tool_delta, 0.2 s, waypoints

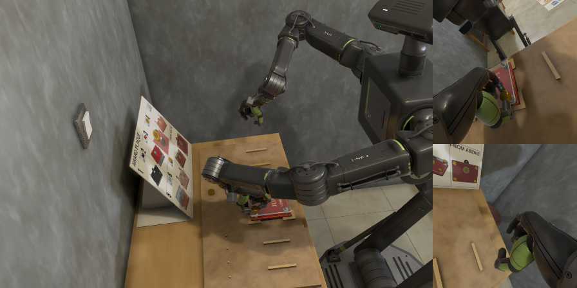R 35 863 1277, -1 100 0, -68 -1 73, 21, tips 17 22 106, 17 72 108, 7 43 74, -10 41 65, -21 39 60. L 14 948 902, 0 100 1, -97 0 -26, 8, tips 18 -30 106, 18 -64 108, 7 -44 69, -10 -40 61, -21 -39 55. Base. Camera 992, -7 59 80, 99 11 0

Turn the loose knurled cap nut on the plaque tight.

R501499500t500501500i500500500m500500499r500500500l501500499 L501500500500501607492t500496498i501507497m500500495r500500497l500499497 B500500500
